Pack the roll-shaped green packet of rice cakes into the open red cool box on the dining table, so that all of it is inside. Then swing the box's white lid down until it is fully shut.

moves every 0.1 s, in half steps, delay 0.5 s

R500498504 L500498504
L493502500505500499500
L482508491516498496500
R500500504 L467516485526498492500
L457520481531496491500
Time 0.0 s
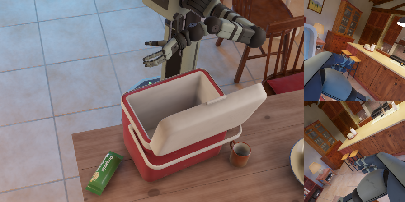C551 R467741606538510408408516463081t513490603i518589604m503590605r489590602e445754713 L507791537403525502505512599081t513510603i518411604m503411605r489410602e617808581

L455520482534494490500
L456518483536494491500
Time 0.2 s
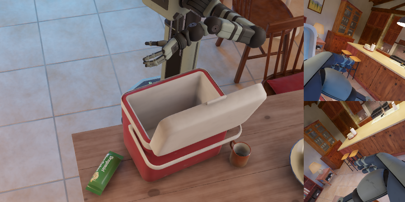C551 R467740606538510408408516463081t513490603i518589604m503590605r489590602e445754713 L507792537403525503505511599081t513510603i518411604m503411605r489410602e616807580

L460516485537492489500
L459514487535490488500
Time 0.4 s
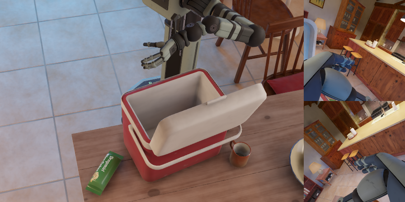C551 R467740606538510408408516463081t513490603i518589604m503590605r489590602e445754713 L504793536404527504505504600081t513510603i518411604m503411605r489410602e615805579

L458514489532488489500
L458514489532486489500
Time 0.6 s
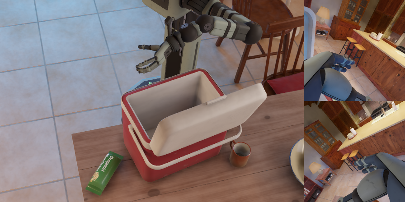C551 R467741606538510408408516463081t513490603i518589604m503590605r489590602e445754713 L499796533405530506503491600081t513510603i518411604m503411605r489410602e610800577

L458510489532484489500
L458508489532484489500
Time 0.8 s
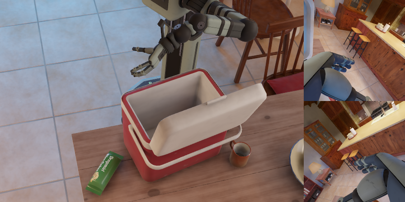C551 R467741606538510408408516464081t513490603i518589604m503590605r489590602e445754713 L494798531406532508500477597081t513510603i518411604m503411605r489410602e605794575

L458508489531482488500
L460506490530480490500
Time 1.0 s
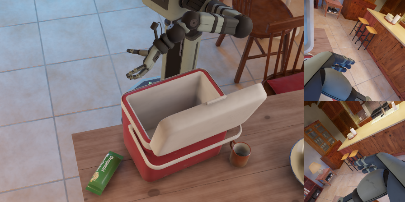C551 R467741606538510408408516463081t513490603i518589604m503590605r489590602e445754713 L489800529407536509494462592081t513510603i518411604m503411605r489410602e594785573

L460506490528478491500
L461506488527476490500
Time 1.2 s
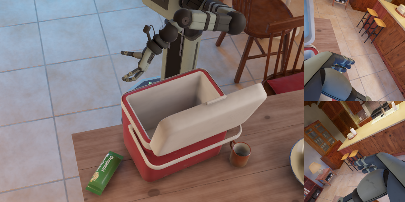C551 R467741606538510408408516464081t513490603i518589604m503590605r489590602e445754713 L485801528408538508489454588081t513510603i518411604m503411605r489410602e591783572

L461506491526474492500
L461504491523472493500
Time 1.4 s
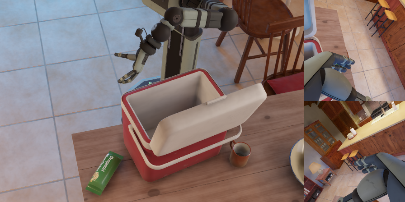C551 R467741606538510408408516464081t513490603i518589604m503590605r489590602e445754713 L480803527409541508481444580081t513510603i518411604m503411605r489410602e582779572

L465506493520470494500
L470508496518468494500
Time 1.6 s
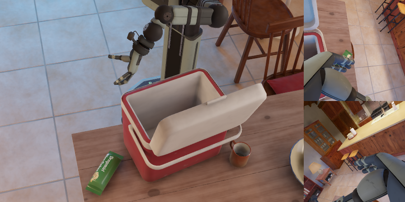C551 R467741606538510408408516464081t513490603i518589604m503590605r489590602e445754713 L475804525410544505471434569081t513510603i518411604m503411605r489410602e568774573

L475508499513464494500e409504543
L480510502509464493500e419506545
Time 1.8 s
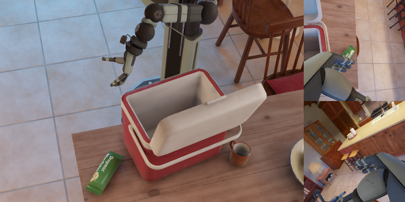C551 R467741606538510408408516464081t513490603i518589604m503590605r489590602e445754713 L471805523412547502464430562081t513510603i518411604m503411605r489410602e563773574

L487510506502464492500e429512541
L493514508499464490500e432520539
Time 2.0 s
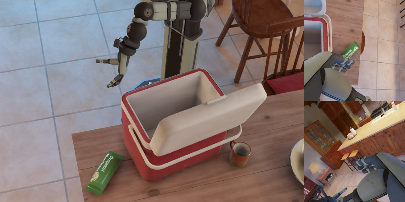C551 R467741606538510408408516464081t513490603i518589604m503590605r489590602e445754713 L467806522413549497456426551081t513510603i518411604m503411605r489410602e552772577

L500516504496464488500e433530537
L503520499492466486500e435540534
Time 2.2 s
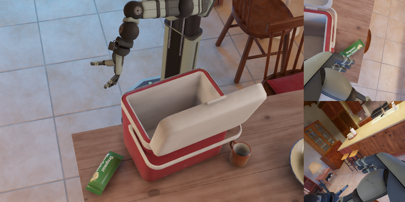C551 R467741606538510408408516464081t513490603i518589604m503590605r489590602e445754713 L463807521415552489449424540081t513510603i518411604m503411605r489410602e540772580

L507524492488468481500e444546527
L509528485485472479500
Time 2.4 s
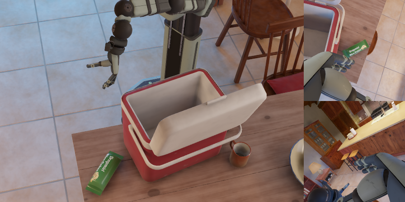C551 R467741606538510408408516464081t513490603i518589604m503590605r489590602e445754713 L461809521419554479442425531081t513510603i518411604m503411605r489410602e532772585

L514530476481476477500
L518534466478482475500
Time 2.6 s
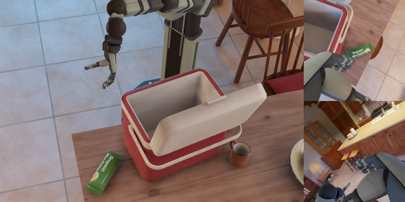C551 R467741607538510408408516463081t513490603i518589604m503590605r489590602e445754713 L461810522425557468435428523081t513510603i518411604m503411605r489410602e525774590

L519538460476488474500
L520542459477492472500
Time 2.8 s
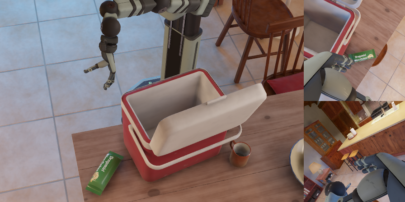C551 R467741607538510408408516463081t513490603i518589604m503590605r489590602e445754713 L461813521433560457429432517081t513510603i518411604m503411605r489410602e518778593

L520544456475498471500
L517544456475504471500
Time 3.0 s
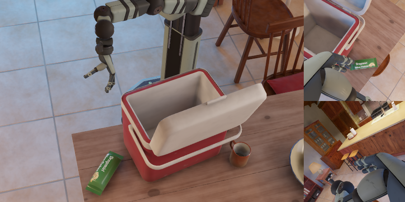C551 R467741607538510408408516463081t513490603i518589604m503590605r489590602e445754713 L461816519442562447422439514081t513510603i518411604m503411605r489410602e513783596

L519544457475508471500
L518546459477510472500
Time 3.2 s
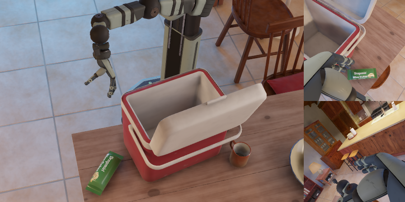C551 R467741607538510408408516463081t513490603i518589604m503590605r489590602e445754713 L463820514452563439415448514081t513510603i518411604m503411605r489410602e510788597

L514542464480512474500
L513536471483512478500
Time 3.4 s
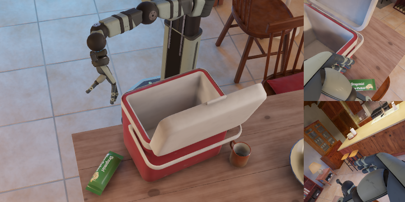C551 R467741607538510408408516463081t513490603i518589604m503590605r489590602e445754713 L464825509460562432410459516081t513510603i518411604m503411605r489410602e508795596

L512530477485512482500
L510524483489510487500
